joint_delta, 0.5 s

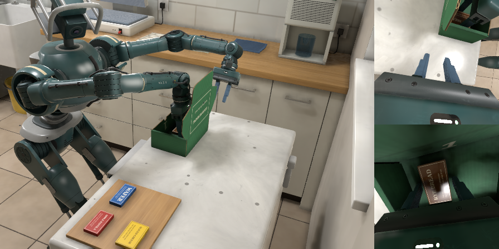R joints 107 0 -109 73 103 -75 72, 510 55 19, 17 -1 -99, -3 -100 1, 70. L joints 104 38 -102 55 133 -87 -75, 583 230 102, -4 -54 -84, -100 2 3, 34. Torso joints 266. Base. Camera 959 -1081 748, -32 81 -50, 92 39 5

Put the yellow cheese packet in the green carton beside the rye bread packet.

R561506536475549437472500 B500500500
